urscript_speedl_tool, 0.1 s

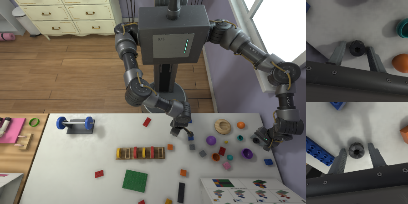R 127 938 258, 0 100 0, -50 0 -86, 50. L 623 939 192, 0 100 0, -64 0 77, 50. Base. Camera 1692, -2 90 45, 100 2 0

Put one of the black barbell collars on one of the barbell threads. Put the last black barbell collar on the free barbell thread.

speedl(in_tool([0.000, 0.000, 0.000, 0.00, 0.00, 0.00]), a=5) # right
rq_move(230) # right
speedl(in_tool([0.004, 0.001, -0.004, 0.00, 0.00, 0.00]), a=5) # left
rq_move(226) # left
set_base([0.000, 0.000, 0.00])
